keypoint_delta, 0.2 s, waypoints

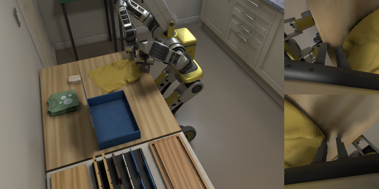R -81 1030 1375, 10 100 1, 32 -4 95, 24. L 4 1030 1230, 6 100 8, -98 4 18, 24. Base. Camera 1052, -2 71 70, 100 2 0

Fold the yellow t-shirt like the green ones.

R500494499502501504499499505 L501494500503500502502500498 B500500500
